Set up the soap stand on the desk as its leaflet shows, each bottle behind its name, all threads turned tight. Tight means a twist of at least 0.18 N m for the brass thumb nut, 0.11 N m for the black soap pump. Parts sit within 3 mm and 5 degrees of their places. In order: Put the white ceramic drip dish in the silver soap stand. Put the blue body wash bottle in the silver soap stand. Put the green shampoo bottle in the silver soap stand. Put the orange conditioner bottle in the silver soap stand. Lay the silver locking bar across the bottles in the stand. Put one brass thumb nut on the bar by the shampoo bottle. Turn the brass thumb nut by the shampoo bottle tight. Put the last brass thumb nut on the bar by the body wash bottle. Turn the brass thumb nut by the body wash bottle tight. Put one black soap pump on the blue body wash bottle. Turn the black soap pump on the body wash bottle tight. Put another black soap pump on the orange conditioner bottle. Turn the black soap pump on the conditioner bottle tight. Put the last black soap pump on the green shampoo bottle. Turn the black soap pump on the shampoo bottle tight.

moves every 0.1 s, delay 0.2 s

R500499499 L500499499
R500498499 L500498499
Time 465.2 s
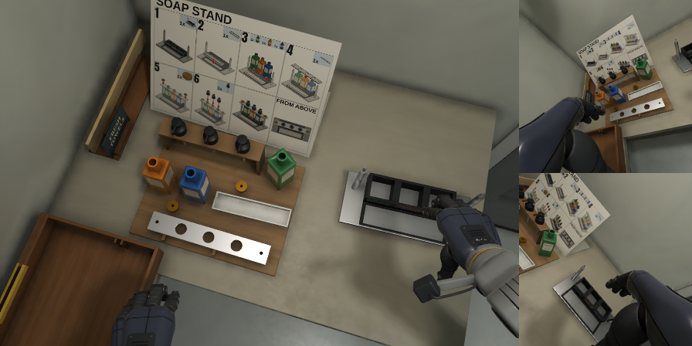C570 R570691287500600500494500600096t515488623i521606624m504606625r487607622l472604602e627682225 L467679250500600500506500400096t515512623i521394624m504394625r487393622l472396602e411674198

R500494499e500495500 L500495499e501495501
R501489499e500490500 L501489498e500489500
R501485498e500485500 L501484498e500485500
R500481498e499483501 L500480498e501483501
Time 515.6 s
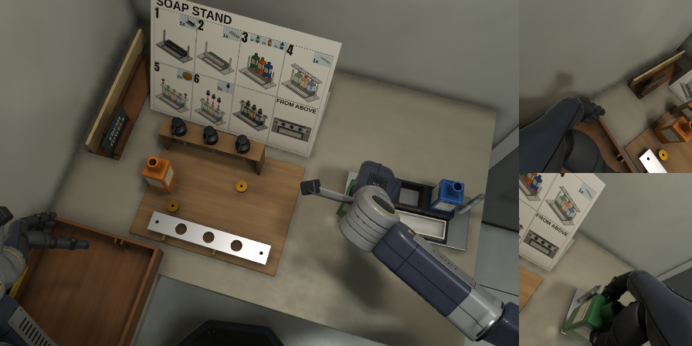C570 R552722316500600500535500594043t515517624i523575625m506575625r490542556l478542551e598665234 L406719299559575530576461447096t515512623i521394624m504394625r487393622l472396602e431720219

R529500533500493500500e501489510
R518503543e497496527
R510506540e494502530
R504509525e495504520
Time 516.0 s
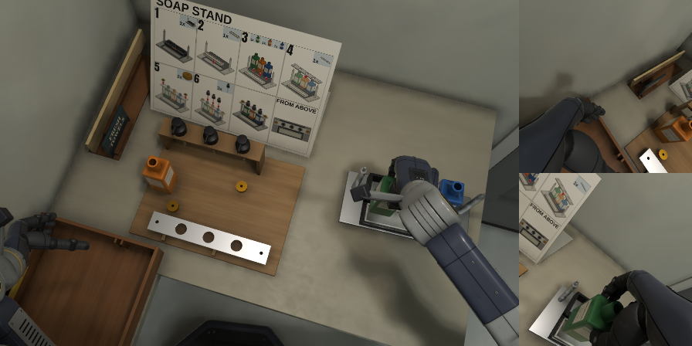C570 R566723326500600499523501597043t515517624i523575625m506575625r490542556l478542551e600660233 L406719299559575530576461447096t515512623i521394624m504394625r487393622l472396602e431720219

R502509510e496507510
R500506501e498506503
R499502499
R498501499
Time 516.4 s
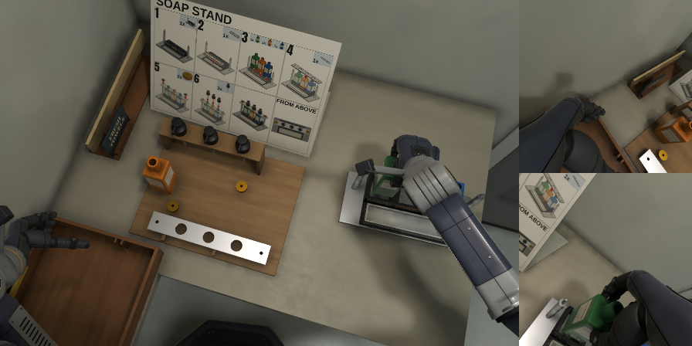C570 R568728334500600499523501597043t515517624i523575625m506575625r490542556l478542551e598662239 L406719299559575530576461447096t515512623i521394624m504394625r487393622l472396602e431720219

hold
R499500500
hold
hold
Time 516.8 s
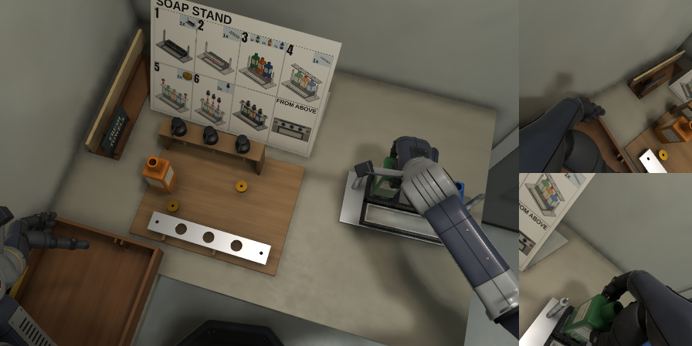C570 R568728334500600500523500597043t515517624i523575625m506575625r490542556l478542551e598663239 L406719299559575530576461447096t515512623i521394624m504394625r487393622l472396602e431720219

hold
hold
hold
R498498499
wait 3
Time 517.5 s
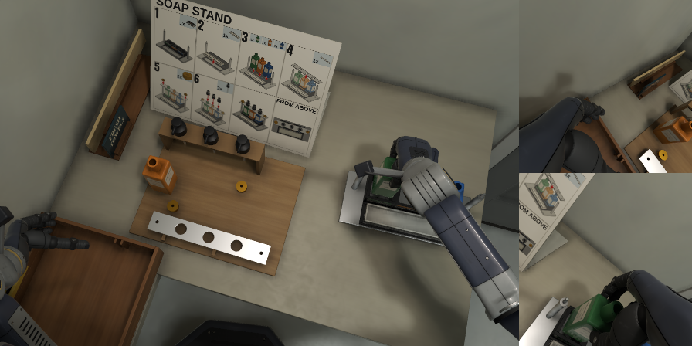C570 R567728334500600500523500597043t515517624i523575625m506575625r490542556l478542551e598663239 L406719299559575530576461447096t515512623i521394624m504394625r487393622l472396602e431720219

R499503499501500499500
R499507499
R499509498500500499500
R499511498
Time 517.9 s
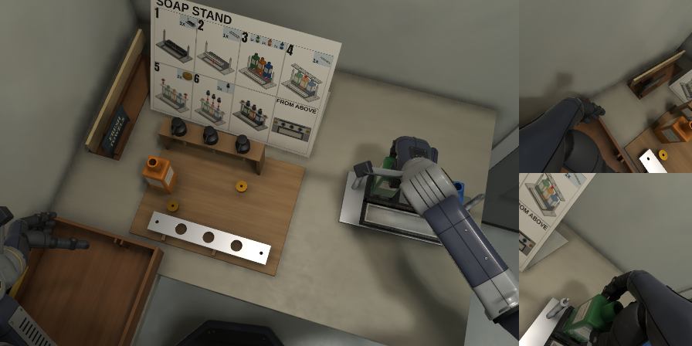C570 R567730334500600500523499597043t515517624i523575625m506575625r490542556l478542551e598664239 L406719299559575530576461447096t515512623i521394624m504394625r487393622l472396602e431720219

R499516499
R499519499e497510501
R499515499e497507502
R499509499e498505501
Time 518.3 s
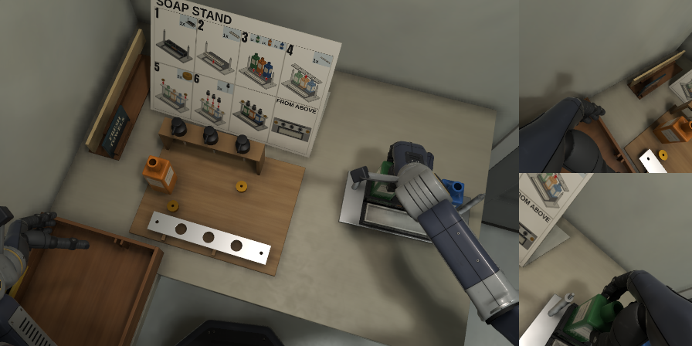C570 R567736334501600500523500597043t515517624i523575625m506575625r490542556l478542551e596668239 L406719299559575530576461447096t515512623i521394624m504394625r487393622l472396602e431720219

R499503499e499503501
Re500500501
hold
hold
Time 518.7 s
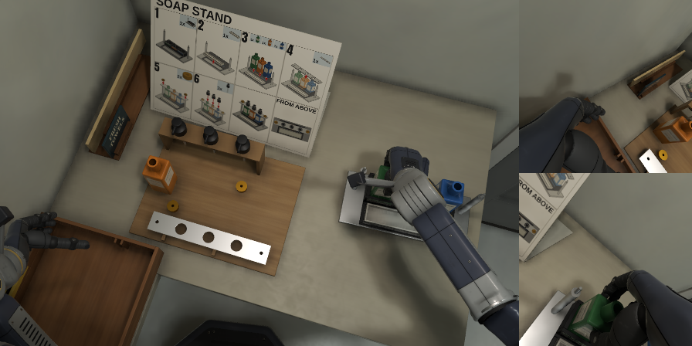C570 R567740334501600500523500597043t515517624i523575625m506575625r490542556l478542551e596670239 L406719299559575530576461447096t515512623i521394624m504394625r487393622l472396602e431720219

R499499499t501516497i500492499m500492497
Rt500505500i500497500m500497500
Rt500499500i500501500m500501500
R499498499t500498500i500502500m500502500
R499493499t500497500i500503500m500503500
R499485499t500496500i500504500m500504500
R498472499t500496500i500505500m500505500r500500503l500498504
